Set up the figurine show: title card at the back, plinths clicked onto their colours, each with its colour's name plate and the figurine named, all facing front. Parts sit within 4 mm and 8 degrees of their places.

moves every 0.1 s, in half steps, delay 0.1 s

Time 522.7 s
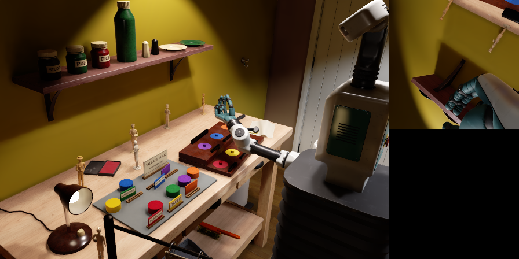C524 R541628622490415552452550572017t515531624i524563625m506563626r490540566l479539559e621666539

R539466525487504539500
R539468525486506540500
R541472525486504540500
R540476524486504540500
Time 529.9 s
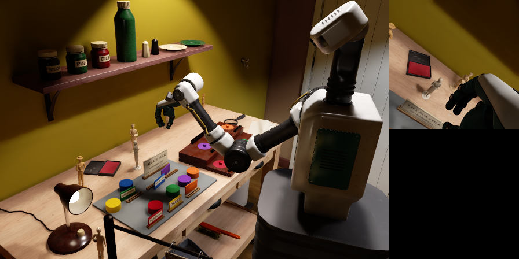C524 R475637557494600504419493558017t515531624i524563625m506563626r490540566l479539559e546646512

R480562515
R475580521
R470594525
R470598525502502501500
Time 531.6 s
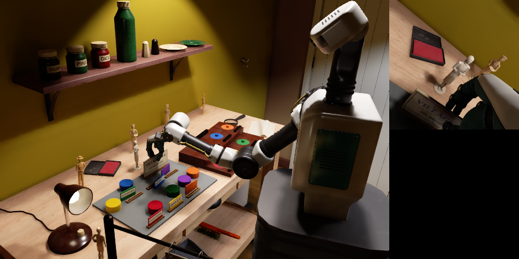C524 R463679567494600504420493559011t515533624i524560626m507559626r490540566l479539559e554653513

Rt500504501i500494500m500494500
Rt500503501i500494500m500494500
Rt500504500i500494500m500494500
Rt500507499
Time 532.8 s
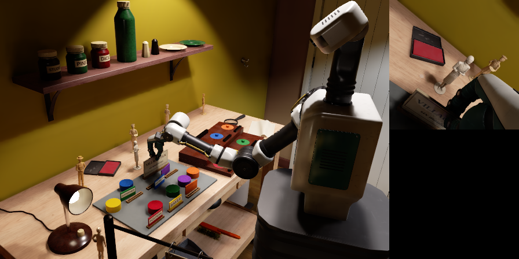C524 R463679567494600504420493559000t515538625i523553626m507552626r491540561l479540555e554653513

hold
R501490498
R501478498r500501498l500501498
R503456500
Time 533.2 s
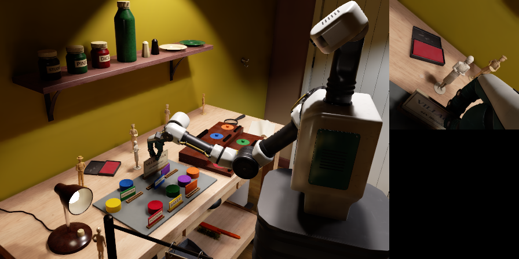C524 R463678567494600504420493559000t515538625i523553626m507552626r490540559l479540553e553652513

R506432502
R523420516501498498500r500501499l500501499
R547424540501496498500
R571442561501496498500
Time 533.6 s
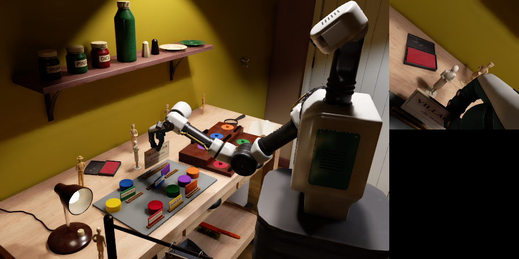C524 R467665570494600505419493558000t515538625i523553626m507552626r490541557l478542551e553651518

R586460575501496498500r500501499
R591474579501496498500
R591480579501494498500
R592482577501494498500
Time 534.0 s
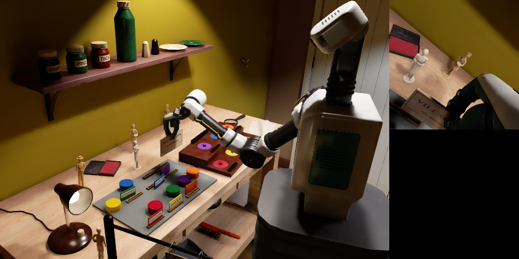C524 R484660586495600506417493556000t515538625i523553626m507552626r490542556l478542551e567651534

R590484576501496498500
R591484579503496500500
R591484579503496500500
R592484580501496498500
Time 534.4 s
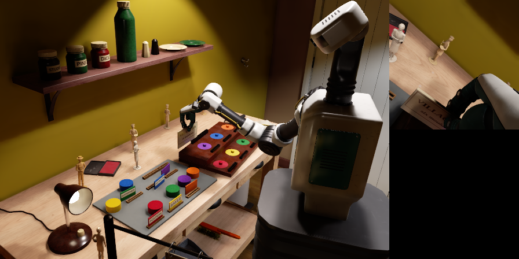C524 R501658601496600507415492553000t515538625i523553626m507552626r490542556l478542551e589644552

R591484579501496498500
R586482575501496498500
R578484566503496500500
R562486554503496500500
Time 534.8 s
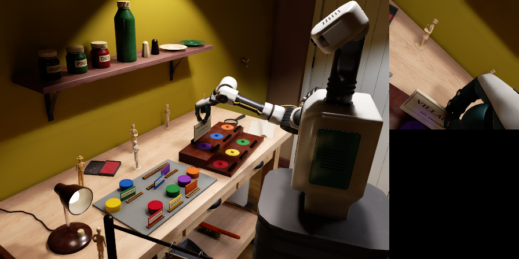C524 R518655616496600508414493550000t515538625i523553626m507552626r490542556l478542551e611626565

R544488537
R525490523
R511494509
hold
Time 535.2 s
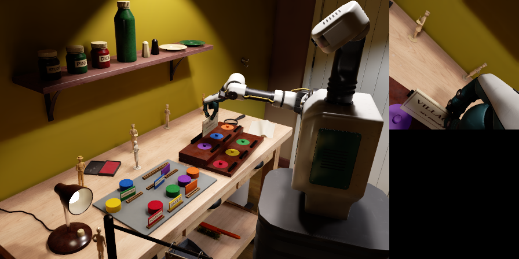C524 R524654622496600508413493549000t515538625i523553626m507552626r490542556l478542551e618614569

hold
hold
hold
R489498507
R476502517501498498500
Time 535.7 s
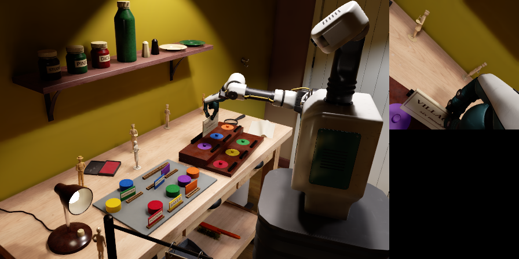C524 R524654622496600509413493549000t515538625i523553626m507552626r490542556l478542551e617616568

R458508528500496497500
R444514532501496496500
R444520529501496496500
R455528521502496497500
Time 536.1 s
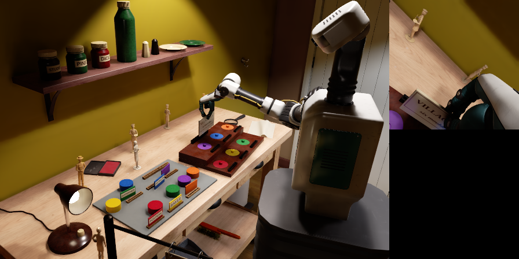C524 R516656628498600508412494548000t515538625i523553626m507552626r490542556l478542551e595631563

R474526513
R492520504
R503508500
hold
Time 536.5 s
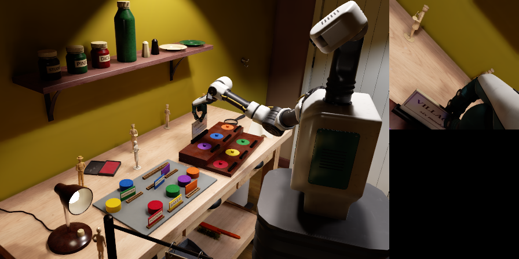C524 R511662631499600509411495546000t515538625i523553626m507552626r490542556l478542551e589633561

R502498497
hold
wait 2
R500498497
R500500497t500511496i500495498r499501499
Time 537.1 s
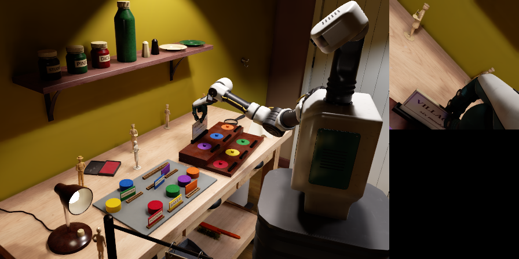C524 R511662631499600509412494546000t515538625i523553626m507552626r490542556l478542551e589633561

R501504496
R501506496
R501504493
R498502493499500502500
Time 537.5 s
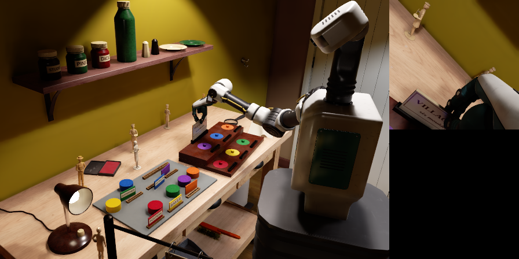C524 R511664630499600509412494546000t515538625i524552625m507552626r489543556l478542551e588634560

R501500496495500503500
R503502500493500505500
R505504504493500505500
R504508501
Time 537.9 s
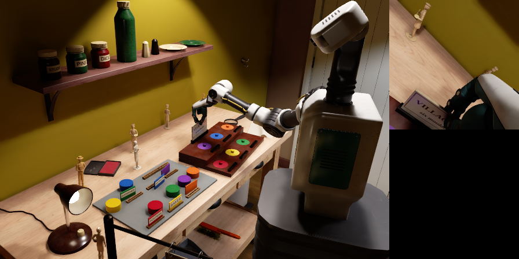C524 R511665630496600506412494546000t515538625i524552625m506552626r489543556l478542551e589633560

R503508500
R502508497
R501508496
R501506496
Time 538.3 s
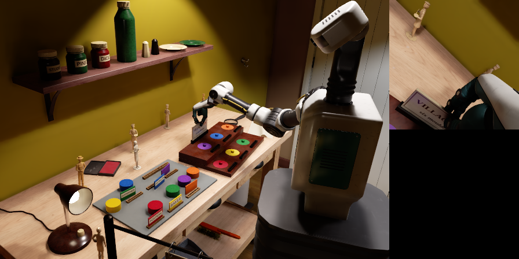C524 R511667631496600505412494547000t515538625i524552625m506552626r489543556l478542551e589633560

hold
hold
R500502497
hold
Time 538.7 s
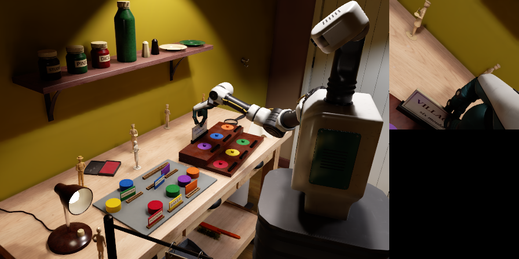C524 R511668631495600505412494547000t515538624i524552625m506552625r489543556l478542551e589633560

hold
R502502497
hold
hold
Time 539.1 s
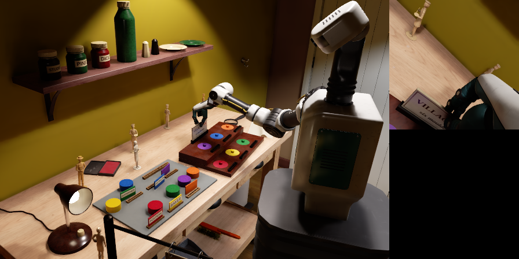C524 R511668631495600505412494547000t515538624i524552625m506552625r489543556l478542551e589633560

R500496497
hold
hold
hold
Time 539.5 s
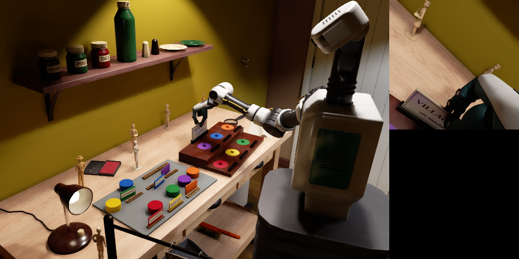C524 R511668631496600505412494547000t515538624i524552625m506552625r489543556l478542551e588633560

hold
Rt501508498i499497499m500496498
Rt500502500i500499500m500499500
Rt500499500i500501500m500501500
Rt500497500i500503500m500504500
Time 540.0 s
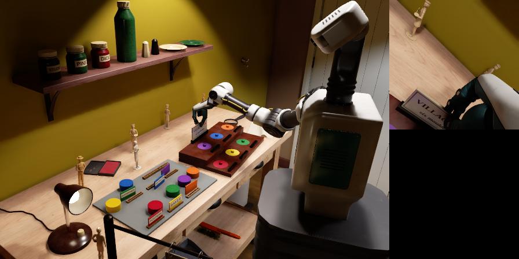C524 R511667631496600505412494547001t515536625i525553626m507552626r489543556l478542551e588633560

Rt500495500i501507500m500507500r500500501
Rt500482499i500521500m500520499r500499502l500500503
Rt500473499i500528500m499524500r500498506l501498505
Rt500476499i499522500m500526500r500499504l500499503
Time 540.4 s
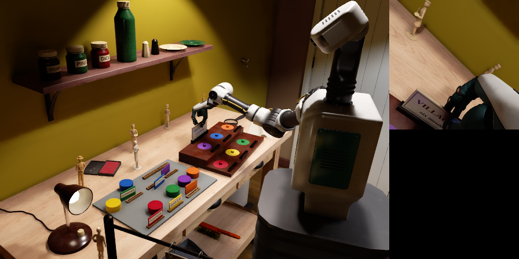C524 R511668631496600505412494547026t515525625i525566626m507566625r490542557l478542553e588633560

Ri499516500m500517500r501497504l501498505
Rt500494500r501498504
hold
Rr500500502l500500502
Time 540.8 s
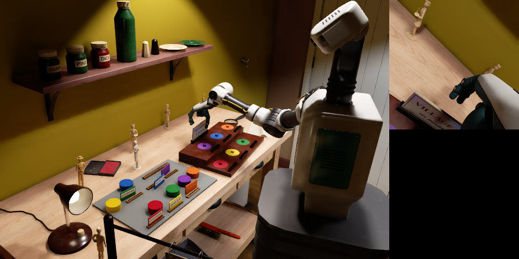C524 R511668631496600505412494546066t515506624i524587626m507587625r491539563l479539558e588633560

Rr499501501
Rr499501501
R502494497r500501501
R502484497
R501474488500498500500r500500501
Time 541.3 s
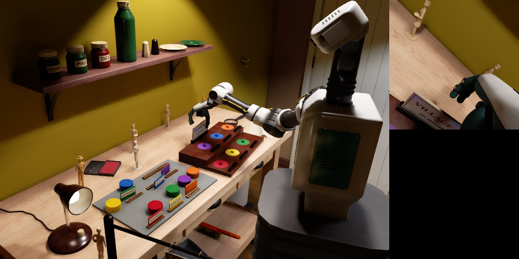C524 R511667631496600505412494547067t515505624i524588626m507587625r490540565l478539560e589633560

R497466465498494499500
R490468436498488499500
R485484406498484499500
R483504390498480499500
